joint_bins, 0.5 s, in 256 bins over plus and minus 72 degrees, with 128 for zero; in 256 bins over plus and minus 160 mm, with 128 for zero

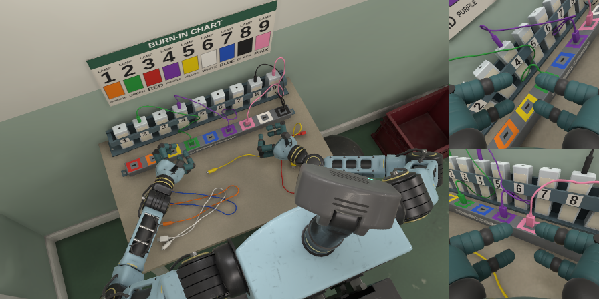R joints 18 50 -68 106 119 32 16, 495 -112 887, 87 42 -25, 44 -90 3, 22, tips 19 -19 109, 19 19 109, -19 20 109, -19 -19 109. L joints 5 53 -38 106 27 -4 77, 530 170 925, 78 -54 -31, -62 -62 -49, 22, tips 19 19 109, 19 -19 109, -19 -19 110, -19 19 109. Torso joints 772. Base. Camera -38 223 2125, 39 -14 -91, -37 -93 -1

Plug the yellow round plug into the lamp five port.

117 162 142 148 106 71 140 52 128 128 128 128 128 128 128 128 128 128 128 128 182 117 85 124 178 62 109 50 128 128 128 128 128 128 128 128 128 128 128 128 128 128 128 128
